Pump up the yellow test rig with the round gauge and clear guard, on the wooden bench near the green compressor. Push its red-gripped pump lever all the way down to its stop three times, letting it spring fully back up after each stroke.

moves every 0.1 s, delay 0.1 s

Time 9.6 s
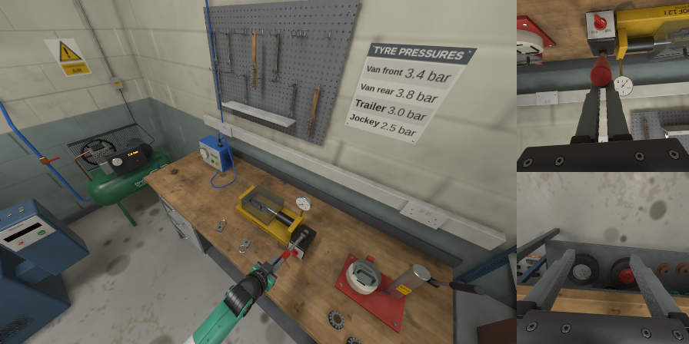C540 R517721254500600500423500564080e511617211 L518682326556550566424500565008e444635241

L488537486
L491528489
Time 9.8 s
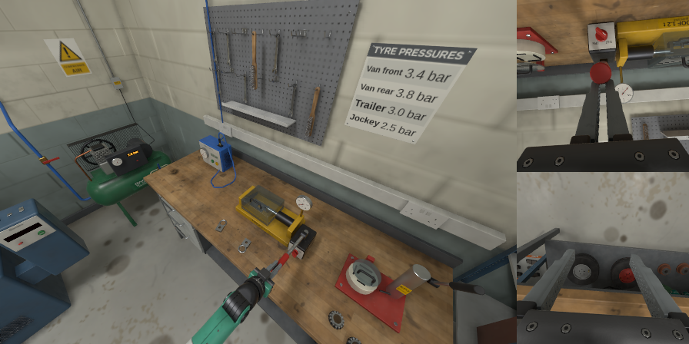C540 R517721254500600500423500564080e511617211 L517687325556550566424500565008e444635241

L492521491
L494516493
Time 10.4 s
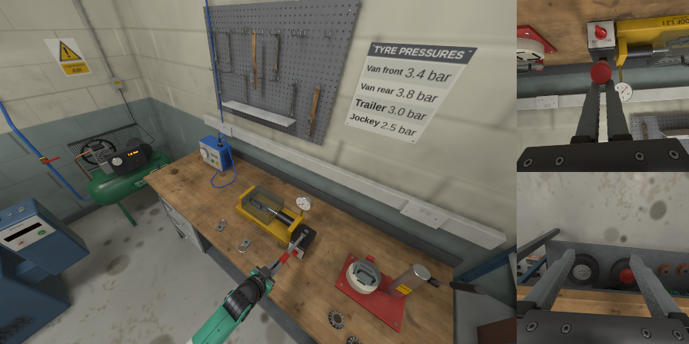C540 R517721254500600500423500564080e511617211 L518680327556550567423500564008e444635241

L533435540504500497500
L539437547505500496500
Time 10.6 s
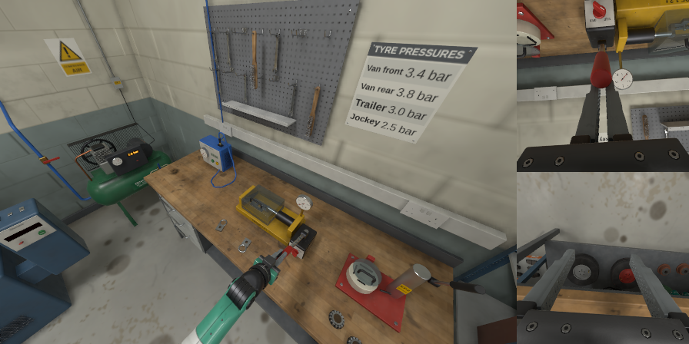C540 R517721254500600500423500564080e511617211 L524666334557547568423500564008e449632247

L542444551504500497500
L542452552504500497500
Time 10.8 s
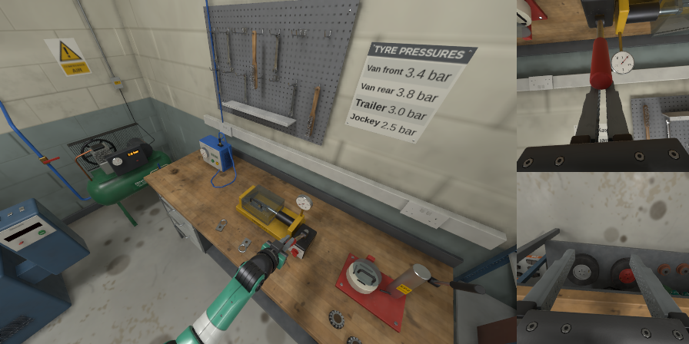C540 R517721254500600500423500564080e511617211 L530658341558544569423500564007e452629250

L534464542
L520478525
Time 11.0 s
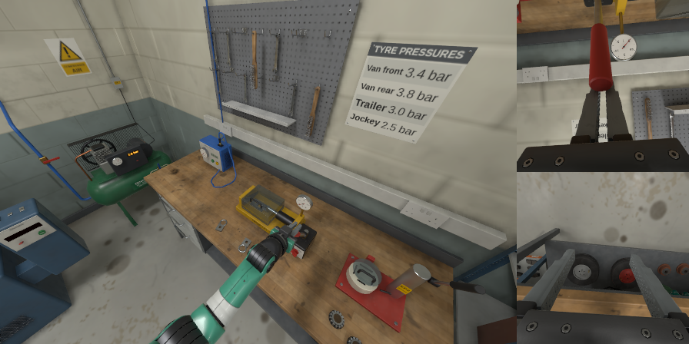C540 R517721254500600500423500564080e511617211 L539648351559541570423500564007e463616262

hold
hold
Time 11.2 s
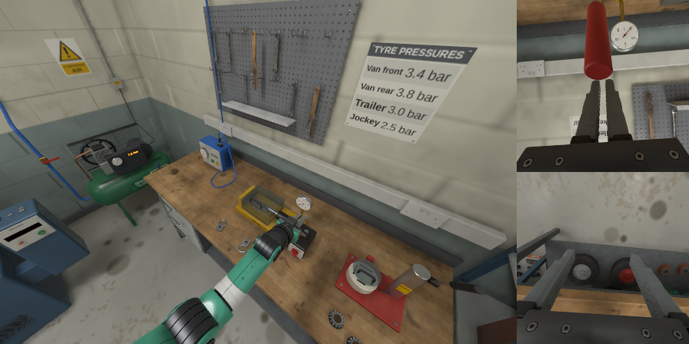C540 R517721254500600500423500564080e511617211 L541646354559541570423500564007e465612265

hold
hold
L492508490
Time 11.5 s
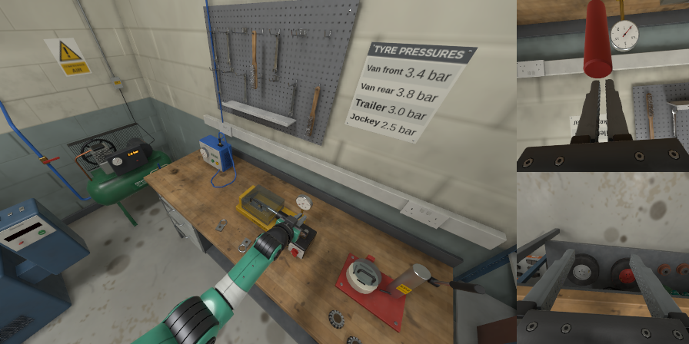C540 R517721254500600500423500564080e511617211 L541646354559541570423500564007e465612265

L482516478
L472528466498500501500
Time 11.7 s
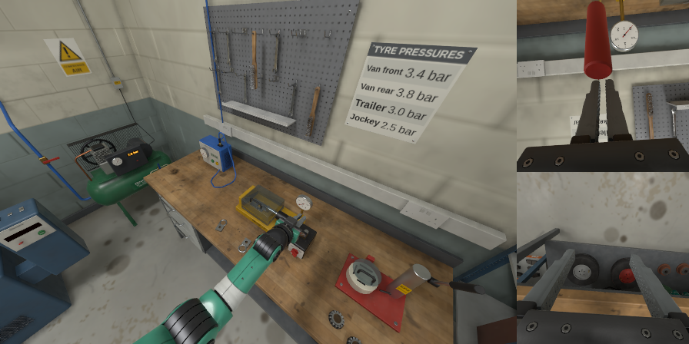C540 R517721254500600500423500564080e511617211 L539647352559541570423500564007e464613264

L468535461497500502500
L466546458495500504500
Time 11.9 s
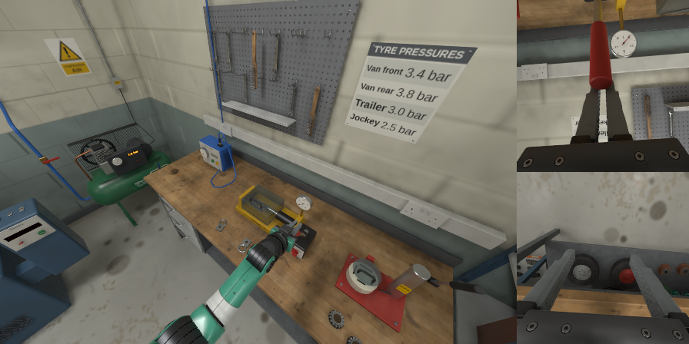C540 R517721254500600500423500564080e511617211 L533652345558542570423500564008e457624255

L464556456495500505500
L467560460495500505500
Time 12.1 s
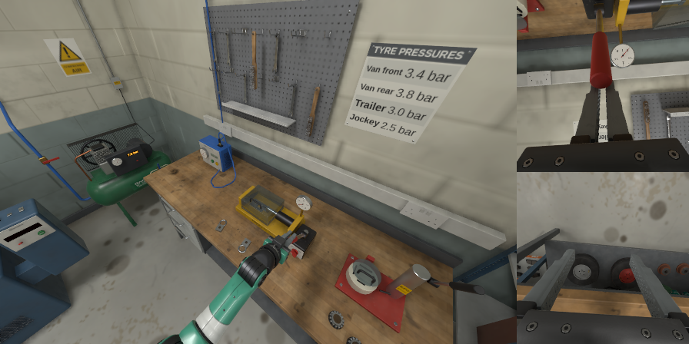C540 R517721254500600500423500564080e511617211 L527660337557545569423500564008e451630249

L470564464494500505500
L474564469494500505500
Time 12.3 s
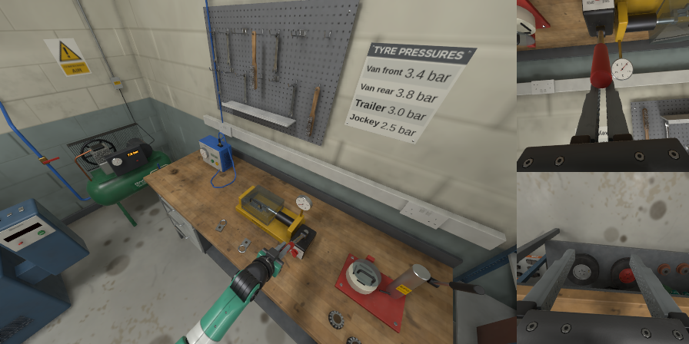C540 R517721254500600500423500564080e511617211 L522670332557547568423500564008e447633244

L478562473494500505500
L482555478495500504500
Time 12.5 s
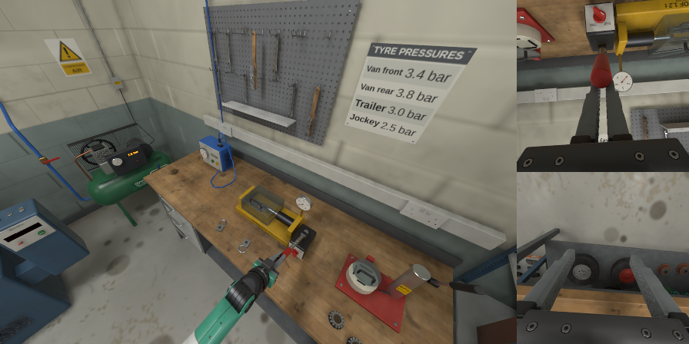C540 R517721254500600500423500564080e511617211 L519678328556549567423500564008e445635241

L485549482495500504500
L488537487
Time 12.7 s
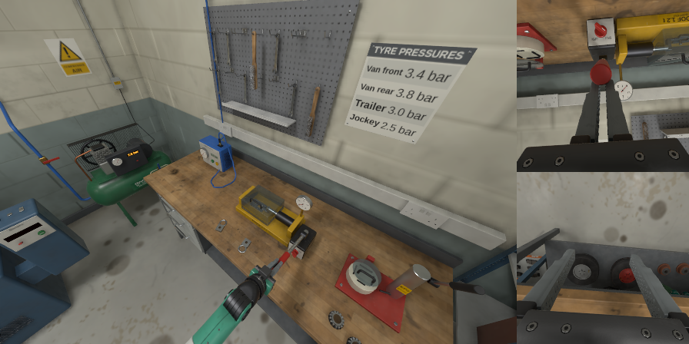C540 R517721254500600500423500564080e511617211 L517685326556550566423500564008e444635241

L491529489
hold
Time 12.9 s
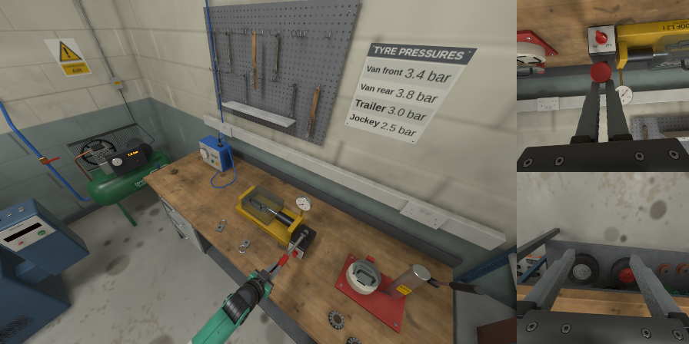C540 R517721254500600500423500564080e511617211 L517687325556549567424500564008e444635240

L494516493
L499496499496500503500
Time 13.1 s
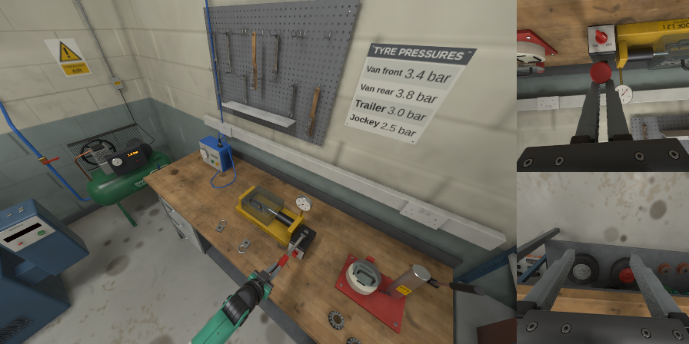C540 R517721255500600500423500564080e511617211 L517687325556549567424500564008e444636240

L506472508498500502500
L516447520501500500500
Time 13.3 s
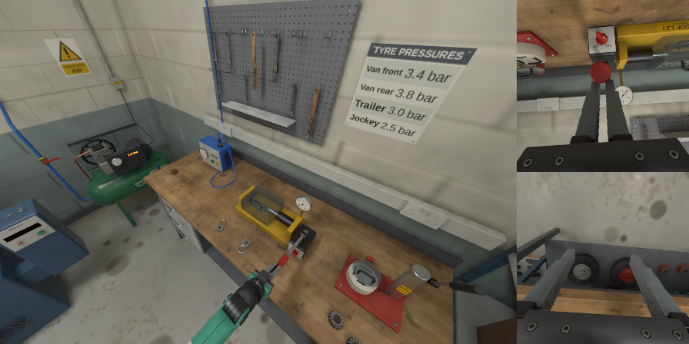C540 R517721254500600500423500564080e511617211 L518683326556550566424500564008e444635241

L524437530502500498500
L532435540503500497500
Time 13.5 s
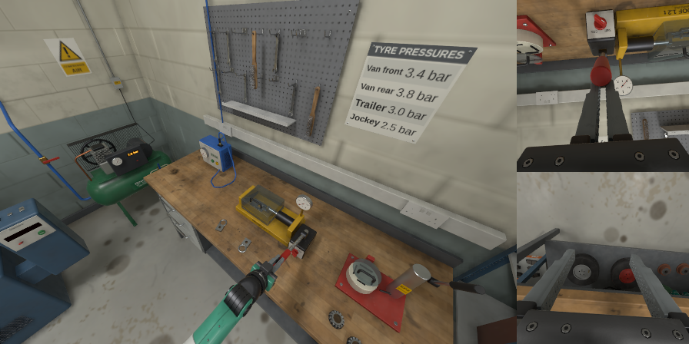C540 R517721254500600500423500564080e511617211 L522672331557548567424500564008e447634244

L539436547504500496500
L542444551504500497500
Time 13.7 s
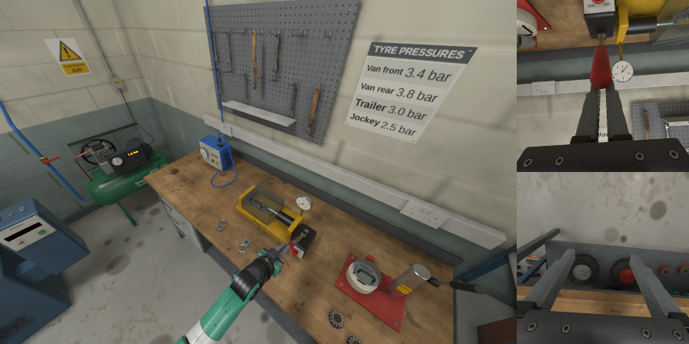C540 R517721254500600500423500564080e511617211 L528660338558545568424500564007e452629250

L542452552504500497500
L530460536504500497500
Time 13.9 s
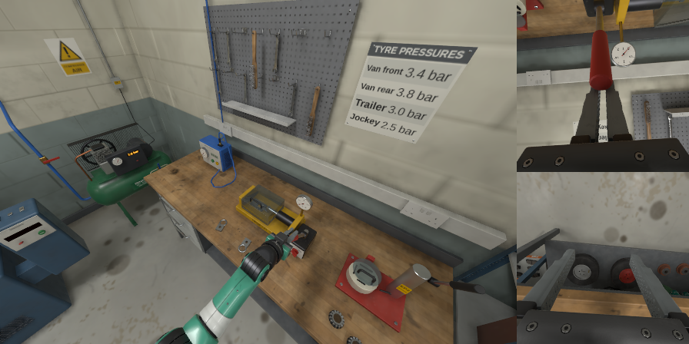C540 R517721254500600500423500564080e511617211 L536652348558543569424500565007e460620259

L508463510505500496500
L488468485505500496540
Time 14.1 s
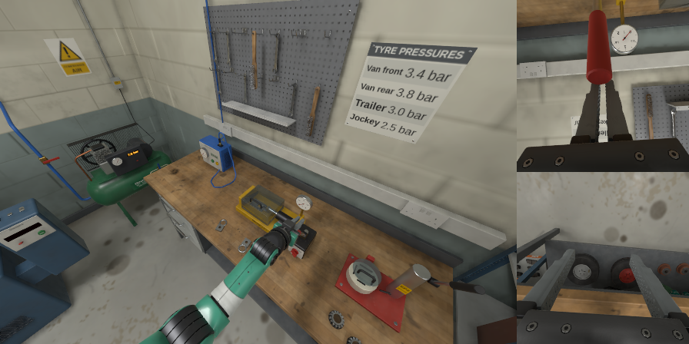C540 R517721254500600500423500564080e511617211 L539645352559539570424500565007e462617262

L473475467506500495540
L464481457507500494540
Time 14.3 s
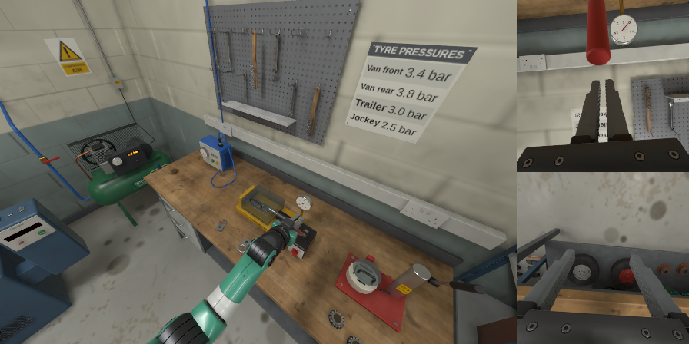C540 R517721254500600500423500564080e511617211 L535639347560535571424500564013e458623257

L457492448507500494540
L455499446505500496540
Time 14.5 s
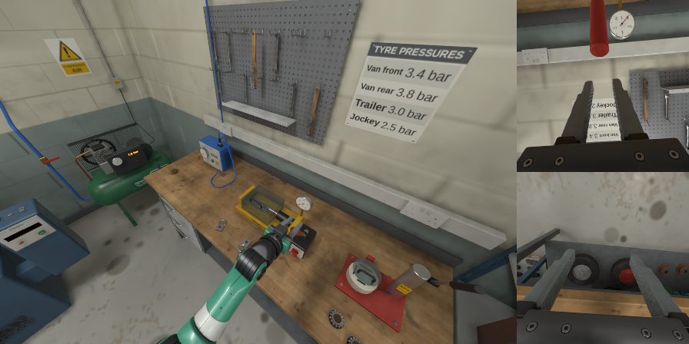C540 R517721254500600500423500564080e511617211 L527637338561530573424500564042e450631248

L460505451503500498538
L467508460502500499500
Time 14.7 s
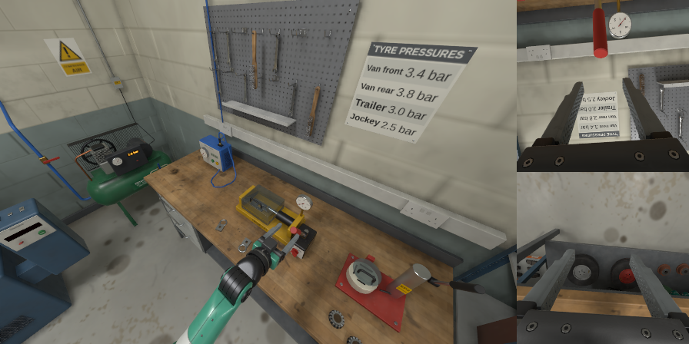C540 R517721254500600500423500564080e511617211 L519638328562528573424500564071e442636239

L479507474
hold
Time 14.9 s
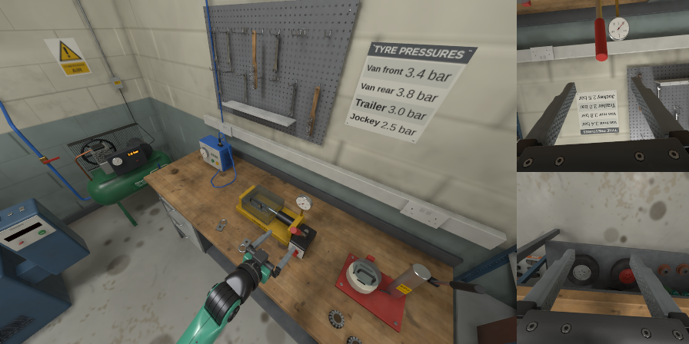C540 R517721254500600500423500564080e511617211 L515639323562527574424500564080e437638233

hold
L500500500
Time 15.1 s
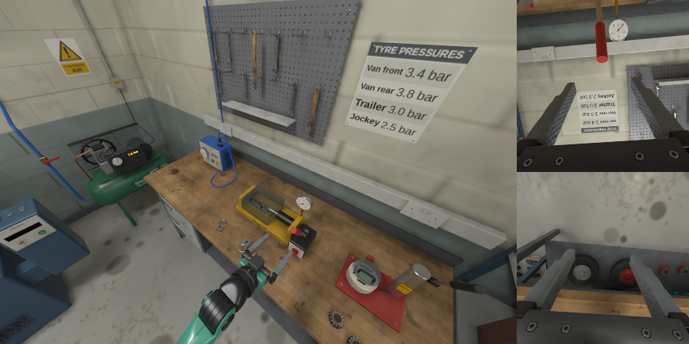C540 R517721254500600500423500564080e511617211 L514640322562527574424500564080e437639232

hold
hold
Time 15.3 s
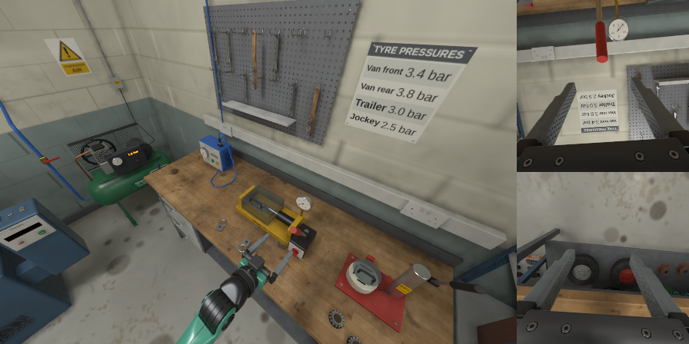C540 R517721254500600500423500564080e511617211 L514640322562527574424500564080e437639232

hold
hold
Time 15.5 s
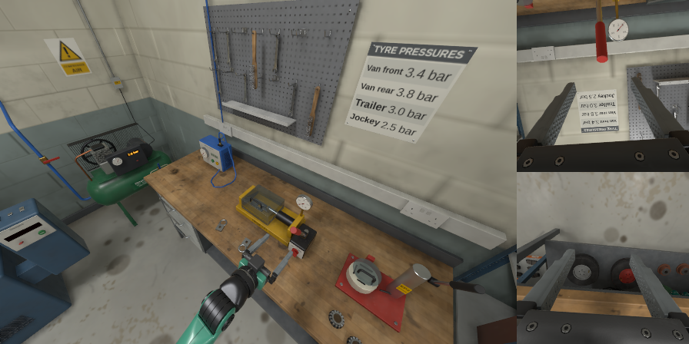C540 R517721254500600500423500564080e511617211 L514640322562527574424500564080e437639232

hold
hold
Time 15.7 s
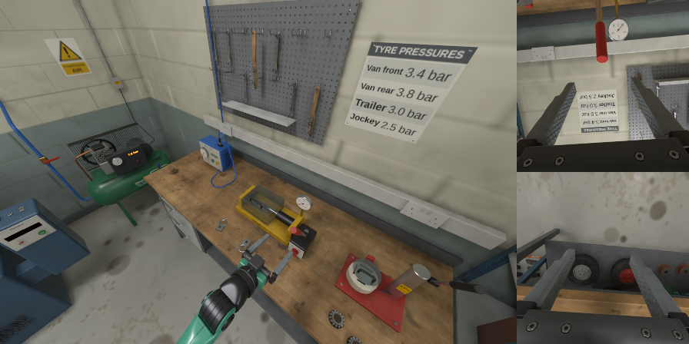C540 R517721254500600500423500564080e511617211 L514640322562527574424500564080e437639232

hold
hold
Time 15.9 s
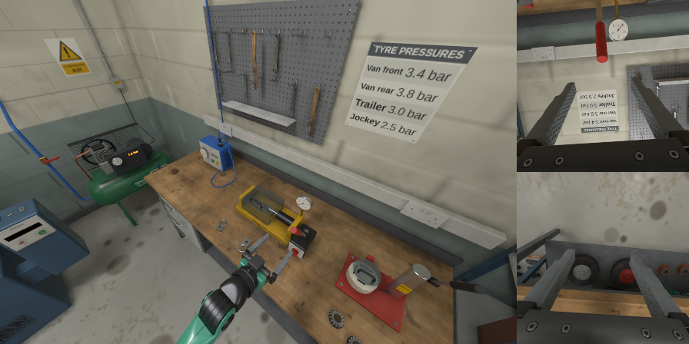C540 R517721254500600500423500564080e511617211 L514640322562527574424500564080e437639232

done
